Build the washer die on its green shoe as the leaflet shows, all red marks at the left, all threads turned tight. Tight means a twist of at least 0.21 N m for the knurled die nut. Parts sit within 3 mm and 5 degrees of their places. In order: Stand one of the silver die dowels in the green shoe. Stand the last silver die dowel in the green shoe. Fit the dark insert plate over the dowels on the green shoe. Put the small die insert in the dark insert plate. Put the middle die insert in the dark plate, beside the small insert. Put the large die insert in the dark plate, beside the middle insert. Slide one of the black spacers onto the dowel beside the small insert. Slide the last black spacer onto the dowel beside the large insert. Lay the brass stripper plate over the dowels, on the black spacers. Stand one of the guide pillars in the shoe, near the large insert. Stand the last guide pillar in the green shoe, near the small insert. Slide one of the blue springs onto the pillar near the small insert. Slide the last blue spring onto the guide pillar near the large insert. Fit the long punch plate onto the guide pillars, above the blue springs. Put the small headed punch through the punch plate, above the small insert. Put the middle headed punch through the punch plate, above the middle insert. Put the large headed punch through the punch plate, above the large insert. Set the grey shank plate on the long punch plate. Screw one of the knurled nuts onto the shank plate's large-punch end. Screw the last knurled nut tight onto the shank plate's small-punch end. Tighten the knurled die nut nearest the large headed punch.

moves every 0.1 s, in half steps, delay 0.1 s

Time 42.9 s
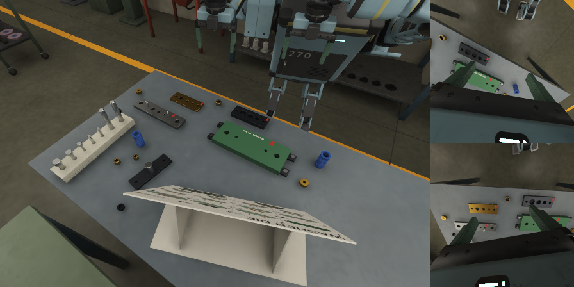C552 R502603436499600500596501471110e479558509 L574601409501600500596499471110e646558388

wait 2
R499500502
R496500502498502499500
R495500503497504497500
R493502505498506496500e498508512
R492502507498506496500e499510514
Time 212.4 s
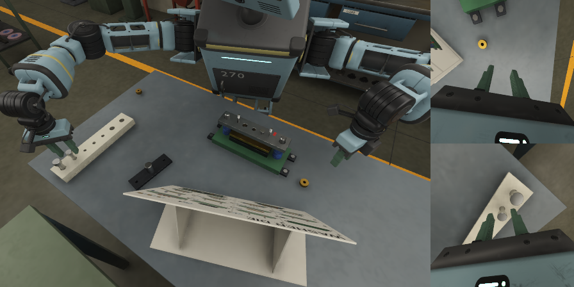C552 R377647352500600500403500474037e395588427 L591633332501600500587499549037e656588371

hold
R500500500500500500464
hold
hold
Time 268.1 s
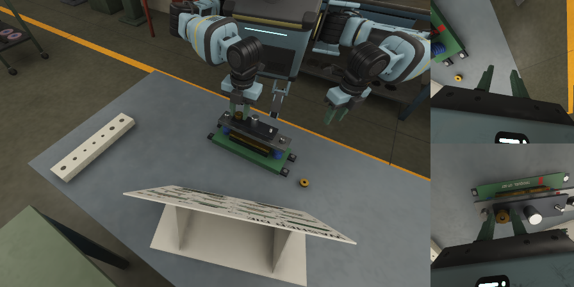C552 R520628374500600500592500462034e476579437 L599633371501600500595499532037e670588399

R502500501500402500500
R500500500500438500500
hold
R500500500
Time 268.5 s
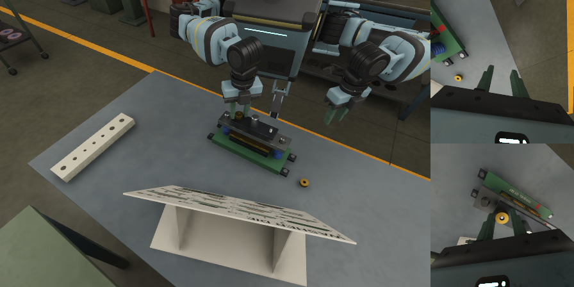C552 R520628374500600500598500518034e476580437 L599633371501600500595499532037e670588399

hold
R500500500500500500467
R500500500
hold
hold
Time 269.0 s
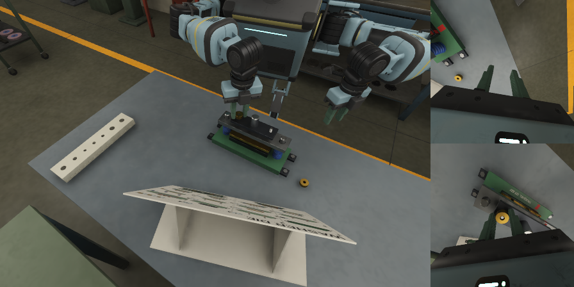C552 R520628374500600500598500518027e476580437 L599633371501600500595499532037e670588399

R502500501500508500500
R502500501500546500500
R502500501500588500500
R502500501500606500500
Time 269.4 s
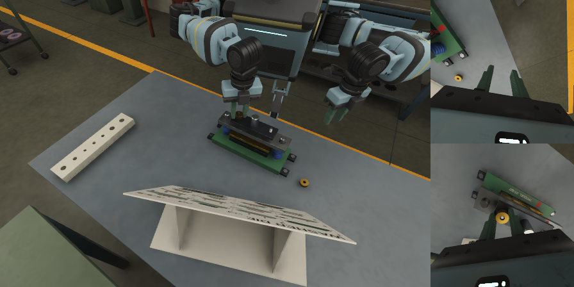C552 R520628374500600500600500503027e476579437 L599633371501600500595499532037e670588399

R500500500500608500500
R500500500500608500500
R500500500500610500500e505482504
R500500500500608500500
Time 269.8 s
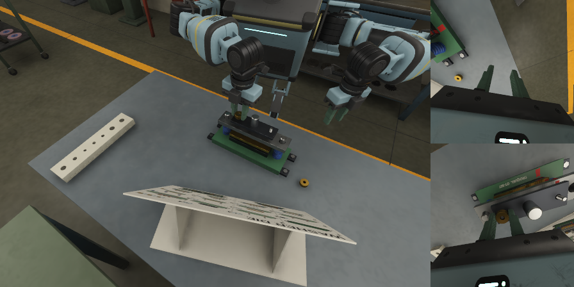C552 R520628374500600500577500437027e477578437 L599633371501600500595499532037e670588399

R499500502500608500500
R499500502500610500500
R499500502500610500500
R499500502500608500500
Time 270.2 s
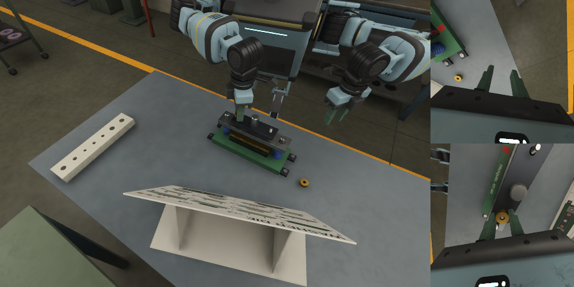C552 R520628374500600500505500400027e478575438 L599633371501600500595499532037e670588399

R499500502500608500500
R499500502500608500500e505480507
R499500504500610500500
R499500504500610500500
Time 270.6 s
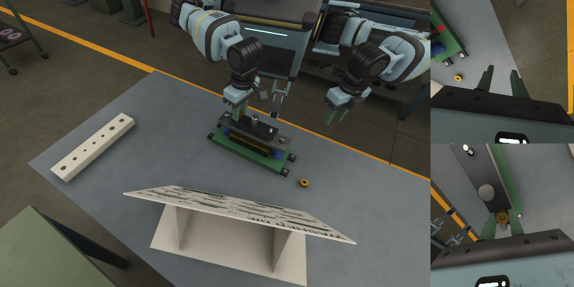C552 R520628374500600499423500436027e479572439 L599633371501600500595499532037e670588399

R499500504502610501500
R499500504502608501500
R500500503500608500500
R500500503500608500500e513482503
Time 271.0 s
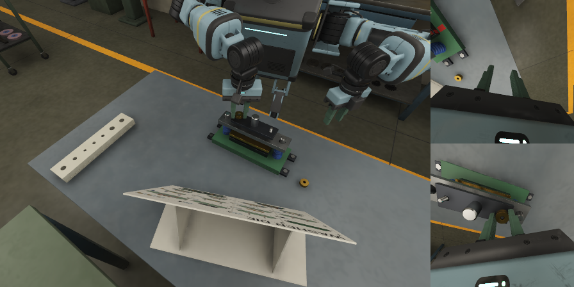C552 R520628374500600499401500515027e480568440 L599633371501600500595499532037e670588399

R500500503500608500500
R500500503500608500500
R500500503500610500500
R500500503502608501500e521478506
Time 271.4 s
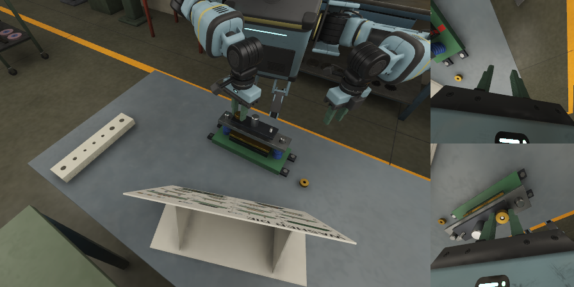C552 R520628374500600499444501583027e482565441 L599633371501600500595499532037e670588399

R500500503502608501500
R500500503500610500500
R500500503500602500500
R500500503500562500500
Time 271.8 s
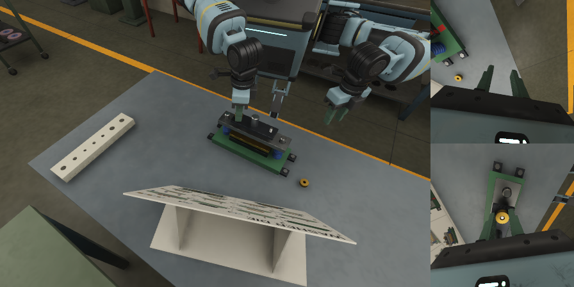C552 R520628374500600499524501597027e486560442 L599633371501600500595499532037e670588399

R500500500500522500500
hold
hold
R500500503500498500510
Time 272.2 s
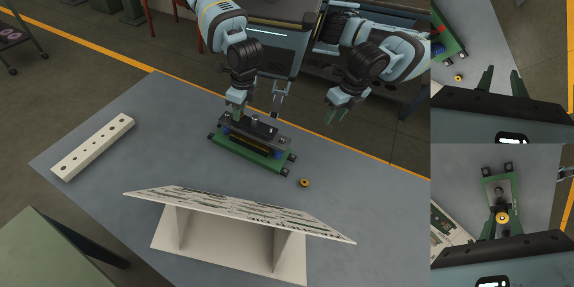C552 R520628374500600499550500586027e487559442 L599633371501600500595499532037e670588399

R500500503500498500506
hold
hold
R498500499500498500500
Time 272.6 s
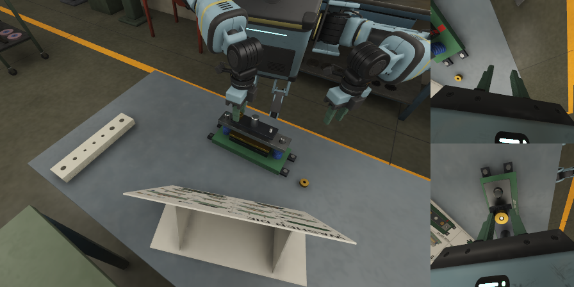C552 R520628374500600500550500587033e487559442 L599633371501600500595499532037e670588399

R500502497500484500500
R501502498500466500500
R500502500500436500500
R500500500500408500500
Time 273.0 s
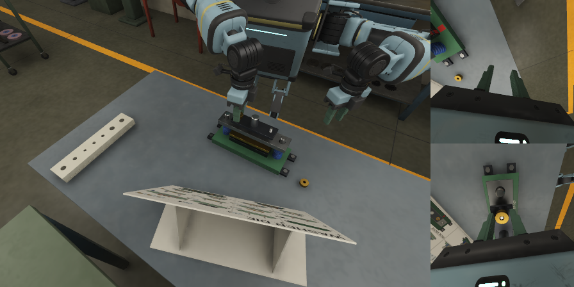C552 R520628374500600500538500592033e487560442 L599633371501600500595499532037e670588399

R500500500500396500500
R500500500500392500500
R500500500500394500500e490512497
R500500500500396500500
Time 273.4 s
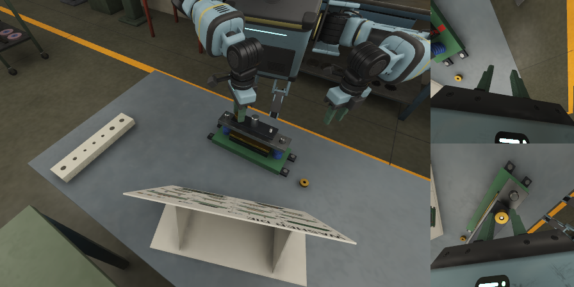C552 R520628374500600499464501593033e483564441 L599633371501600500595499532037e670588399

R502500501500394500500
R500500500500392500500
R500500500500394500500
R500500500500394500500
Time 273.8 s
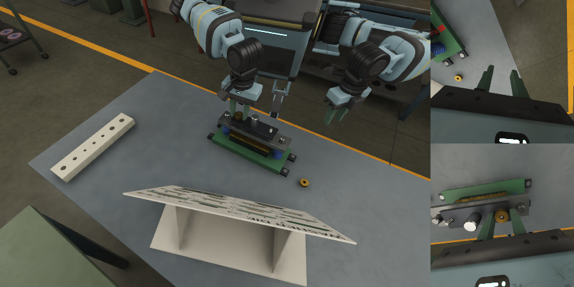C552 R520628374500600499408500539033e480567440 L599633371501600500595499532037e670588399

R500500500500394500500
R500500500500394500500e498508496
R500500500500394500500
R500500500500394500500
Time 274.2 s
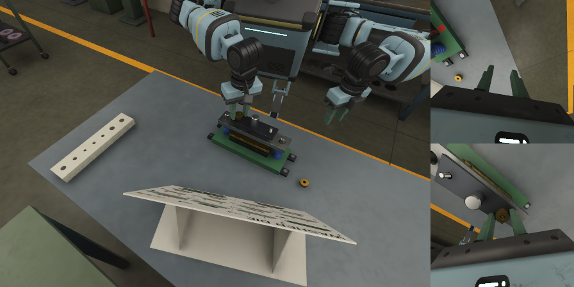C552 R520628374500600500408500460033e479571439 L599633371501600500595499532037e670588399

R500500500500394500500
R500500500500396500500
R500500500500394500500
R500502500500392500500
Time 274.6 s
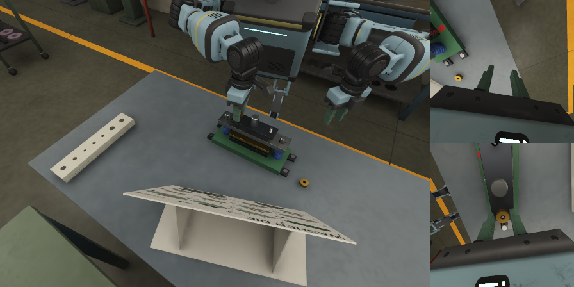C552 R520628374500600499465499406033e477574438 L599633371501600500595499532037e670588399

R501500498500394500500
R500500500502396501500e503506497
R500500500502396501500
R500500500500394500500
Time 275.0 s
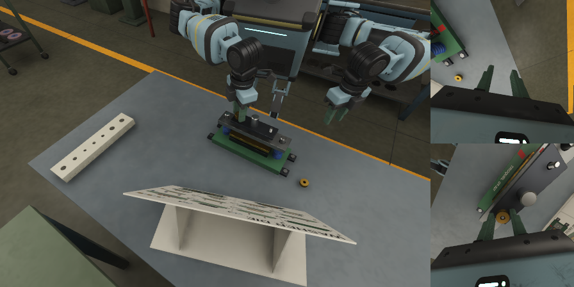C552 R520628374500600500545500411033e477577438 L599633371501600500595499532037e670588399

R500500500500394500500
R500500500500394500500
R501500498500394500500
R500500500500400500500
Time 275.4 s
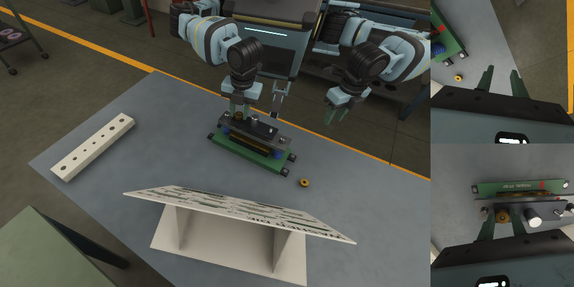C552 R520628374500600499595500470033e476579437 L599633371501600500595499532037e670588399

R500500500500440500500
R500500500500478500500
hold
hold
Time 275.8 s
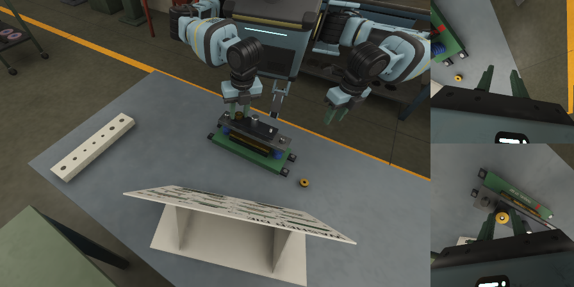C552 R520628374500600499598500518033e476581437 L599633371501600500595499532037e670588399

R500500500500502500467
hold
hold
hold
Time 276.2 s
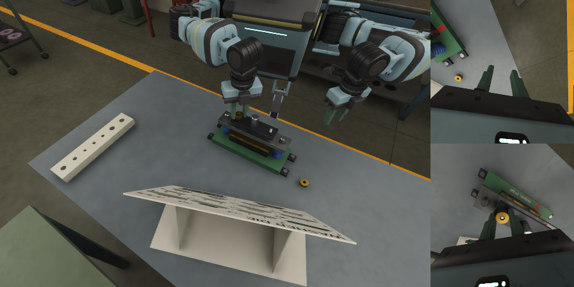C552 R520628374500600499598500518027e476581437 L599633371501600500595499532037e670588399

R502500501500508500500e502492501
R502500501500546500500e504486501
R502500501500586500500
R502500501500606500500
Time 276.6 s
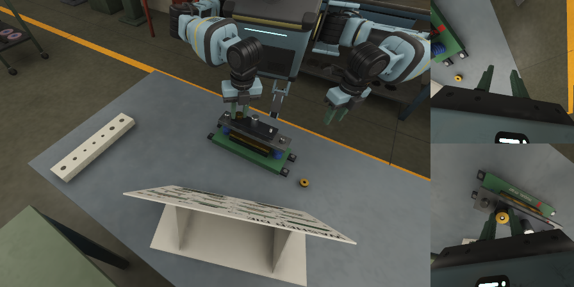C552 R520628374500600499600500503027e476579437 L599633371501600500595499532037e670588398

R500500500500610500500
R500500500500608500500
R500500500500608500500
R500500500500608500500
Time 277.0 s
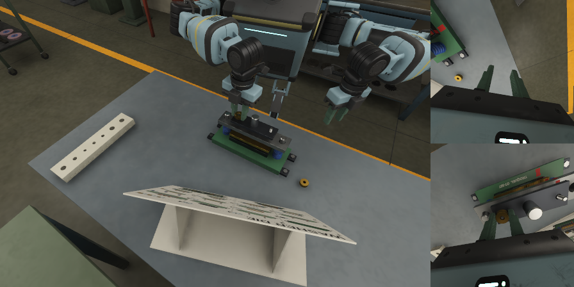C552 R520628374500600499570500429027e477578437 L599633371501600500595499532037e670588399

R499500502500608500500e502484504
R499500502500610500500
R499500502500610500500
R499500502500608500500
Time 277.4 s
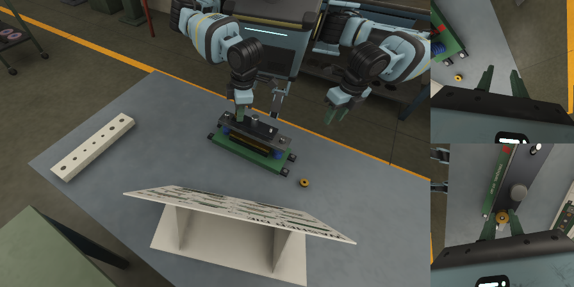C552 R520628374500600500505500400027e478575438 L599633371501600500595499532037e670588399

R499500502500610500500
R500500503500610500500e505480507
R500500503500610500500
R499500504500608500500
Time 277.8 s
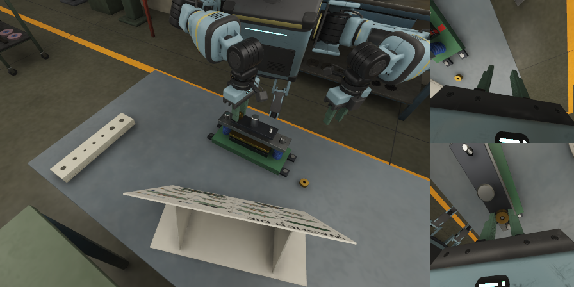C552 R520628374500600499423500437027e479572439 L599633371501600500595499532037e670588399

R499500504500608500500
R500500503500610500500
R500500503500610500500
R500500503501610498500e512480504
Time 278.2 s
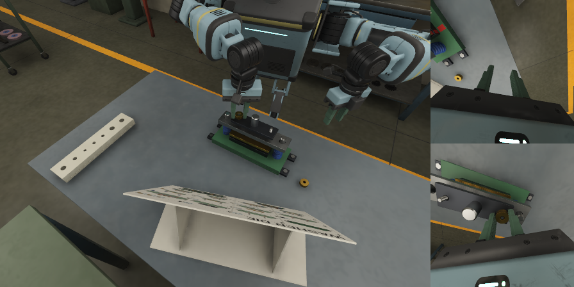C552 R520628374500600499401500514027e480569440 L599633371501600500595499532037e670588399

R500500503501608498500
R500500503500608500500
R500500503502608501500
R500500503502608501500
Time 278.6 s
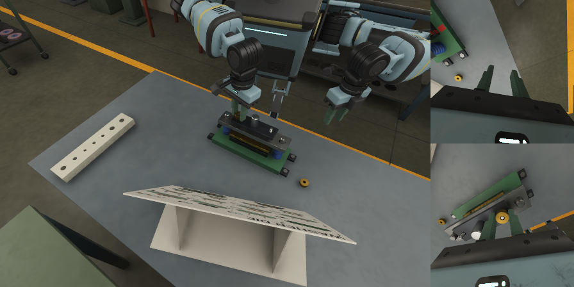C552 R520628374500600499444501583027e482565441 L599633371501600500595499532037e670588399

R500500503500610500500
R500500503500608500500
R500500503500602500500e519478508
R500500503500564500500
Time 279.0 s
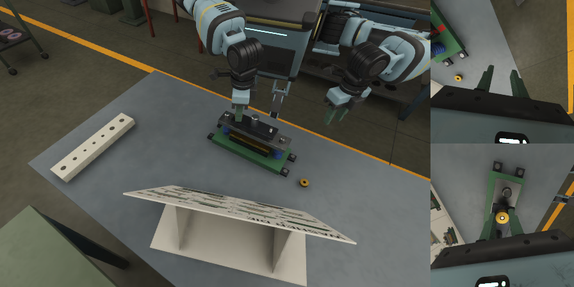C552 R520628374500600499523501597027e485561442 L599633371501600500595499532037e670588399

hold
hold
hold
R499500502502500501510
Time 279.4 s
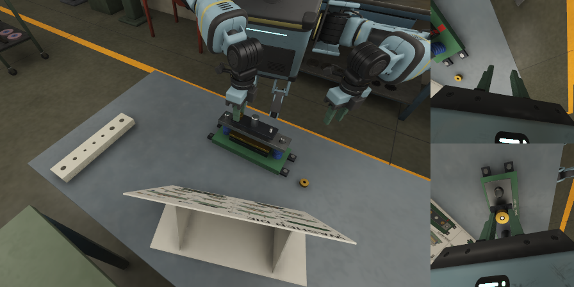C552 R520628374500600499550501587027e487559442 L599633371501600500595499532037e670588399

R499500502500500500507
R500500500
hold
R500496500 L497500495500496500500
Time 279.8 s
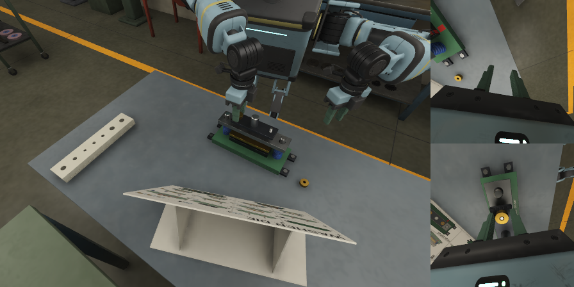C552 R520628374500600499550501587034e487559442 L599633371501600500595499532037e670588399

R500490500 L491502482500488500500
R495480506500498500500 L481504466500470500500
R486468514502496501500 L471506450500448500500
R468472533500490500500e456478526 L462508439500432500503
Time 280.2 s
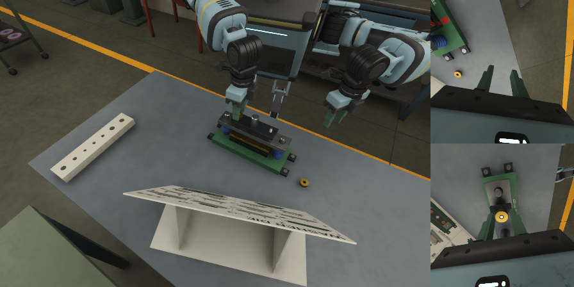C552 R520626375500600499549501587034e486558443 L597633367501600500590499543037e667587396

R448490558500484500500e419480540 L459510430500424500500
R435504574501480498500e404484551 L458508428500422500500
R431510578501478498500e400498553 L457508426498420499500
R433512577500478500500e403508556 L458510428497420500504
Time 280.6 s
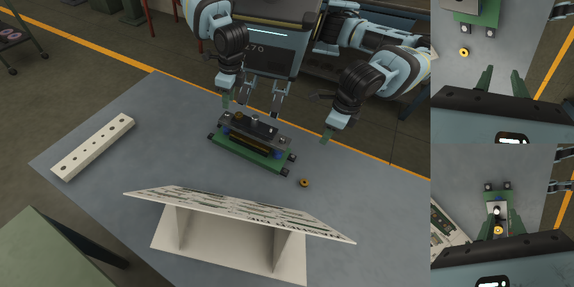C552 R510623386500600499539501592034e472554452 L588635352501600501554499584040e654586390

R434512575500478500500e405520557 L458510428497422500500
R433512577502478501500e410526561 L461518430500420500500
R433512577502478501500e413536563 L460530434500420500500
R438514571501480498500e426534563 L469544446497426500500
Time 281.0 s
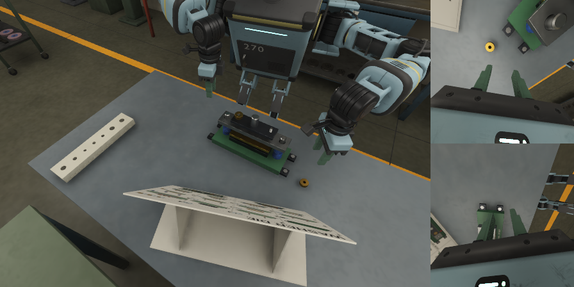C552 R495626403500600499523501597034e451557465 L579638337501600501495499600044e639586384

R445514561501482498500e437536559 L481552464497432500500
R457514550502486501500e449538547 L491554480500444500500
R468516536502490501500 L496544492500462500500
R481514521 L498530496497478500500
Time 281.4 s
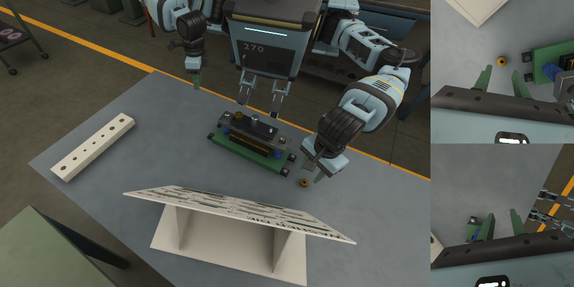C552 R483629417500600499510501600034e436565478 L574648328502600501447500585044e628591382

R494510508 L501518498
R499508502 L500510500500498500500
L500504500
R500502500 L500502500
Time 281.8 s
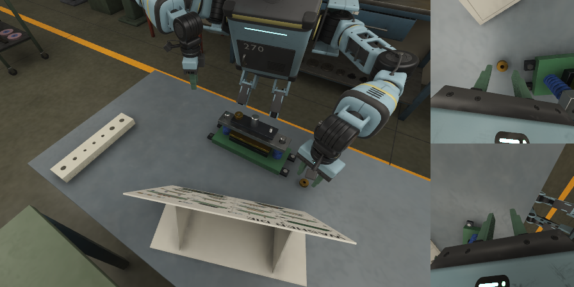C552 R481631420500600499508501600034e434568481 L574653328501600500438501579044e628593381

hold
hold
hold
L500508500
L500518500
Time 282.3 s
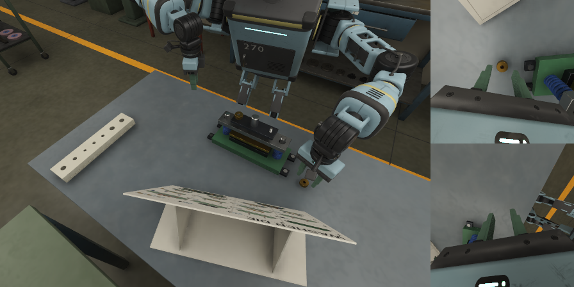C552 R481631420500600499508501600034e434568481 L574654328501600500438501579044e628593381

L501526498
L501528498
R500500500500498500500 L500526500499500502500
L500520500
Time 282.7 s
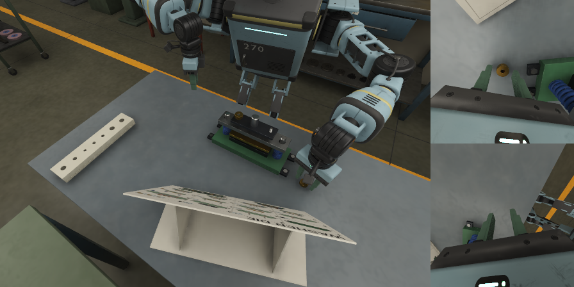C552 R481631420500600499508501600034e434568481 L574659328501600500439501579044e628596381

L500512500
L500506500500500500460
L500502500500500500460
L500500500500500500460
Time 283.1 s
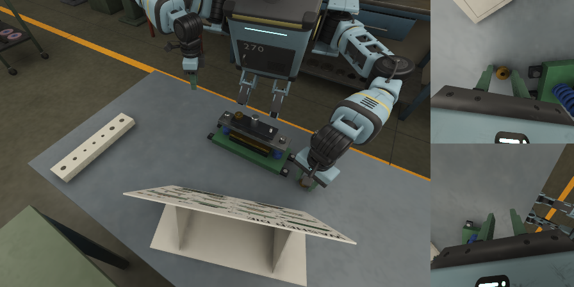C552 R481631420500600499507501600034e434568481 L574661328501600500438501579033e628597381

hold
L500498500
L500490500
L500476500
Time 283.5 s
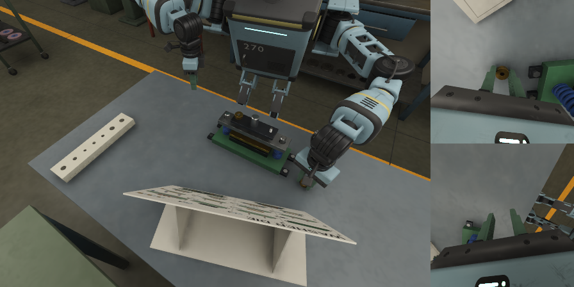C552 R481631420500600499507501600034e434568481 L574661328501600500438501579027e628597381

L499444502
L497418503500496500500
L495412506500470500500
L492422509503440500500
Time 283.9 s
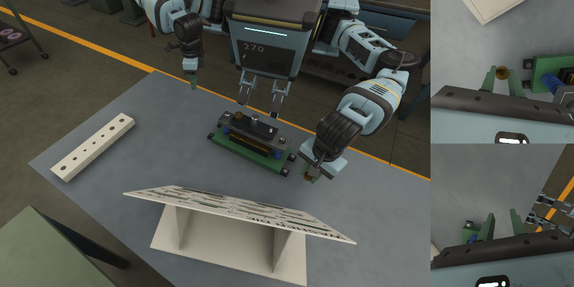C552 R481631420500600499507501600034e434568481 L574648328501600499435501576027e629592382

L489432514501426498500
L482438519500420500500
L473446530500418500500e491462505
L467458538500420500500
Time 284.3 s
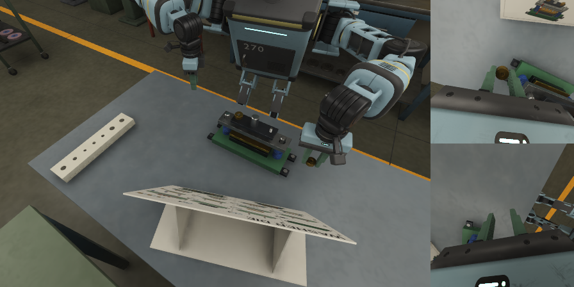C552 R481631420500600499507501600034e434568481 L570633332501600500404501528027e628585383

L462470544500420500500
L457478547503420500500
L455482549501420498500
L455482549500420500500
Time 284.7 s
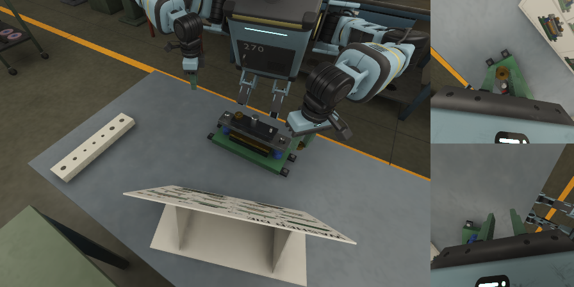C552 R481631420500600499507501600034e434568481 L562627341501600500405501468027e626579384

L455482549500418500500
L457482547500420500500
L459486544502428501500
L466490539502436501500e482480506
